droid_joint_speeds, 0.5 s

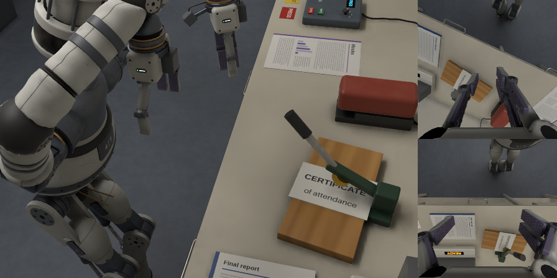R joints 170 29 76 81 -39 -115 57, 310 -147 1165, 0 0 -100, 0 100 0, 120. L joints 162 21 74 75 -46 -98 78, 398 79 1126, 14 -11 -98, -39 91 -16, 37. Torso joints 400. Camera 607 -793 1743, -22 70 -68, 97 25 -5

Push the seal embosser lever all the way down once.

[0.00, 0.00, 0.00, 0.00, 0.00, 0.00, 0.00, 0.00, -0.09, -0.37, -0.23, -0.51, -0.14, 0.39, 0.71, 1.00, 0.001]
